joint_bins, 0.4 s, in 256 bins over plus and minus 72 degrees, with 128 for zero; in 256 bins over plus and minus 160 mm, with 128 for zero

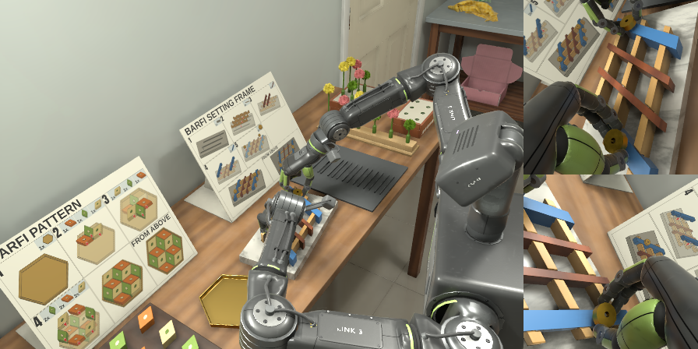R joints -23 123 15 116 102 -32 18, 461 -303 68, -1 -1 -100, 93 37 -1, 19, tips 16 29 124, 25 64 126, 7 62 125, -10 41 57, -21 41 52. L joints 98 16 -89 100 78 -59 33, 446 -99 68, 0 0 -100, -56 83 0, 19, tips 16 -29 124, 24 -64 125, 6 -63 125, -9 -41 57, -21 -40 52. Torso joints 273. Base. Camera 158 746 932, 29 -75 -59, -95 -32 -7

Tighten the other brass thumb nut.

125 139 132 139 86 110 217 10 128 128 128 128 128 128 128 130 129 128 129 127 128 129 127 119 126 137 110 162 125 54 13 127 128 128 128 128 128 128 128 128 128 126 127 128 127 127 129 128 128 128
